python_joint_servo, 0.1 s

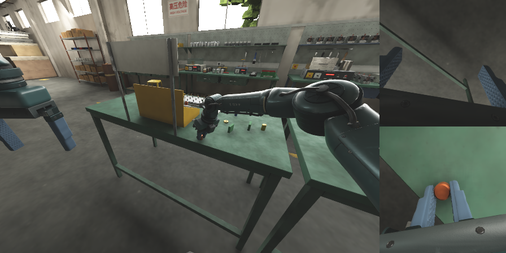R joints 108 8 -128 57 -56 54 6, 648 -57 869, 28 18 -94, 53 -85 0, 21. L joints 144 69 -112 112 119 -110 45, 340 327 1060, 0 0 -100, 0 100 0, 110. Torso joints 280. Base. Head 0 30. Camera 120 0 1233, 86 0 -50, 0 -100 0
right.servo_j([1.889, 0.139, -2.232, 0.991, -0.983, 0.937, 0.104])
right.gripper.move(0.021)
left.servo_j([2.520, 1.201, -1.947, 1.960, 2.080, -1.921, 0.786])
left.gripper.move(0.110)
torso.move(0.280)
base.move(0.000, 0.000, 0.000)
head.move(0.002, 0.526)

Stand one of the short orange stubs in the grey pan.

right.servo_j([1.900, 0.141, -2.227, 0.992, -0.980, 0.949, 0.103])
right.gripper.move(0.000)
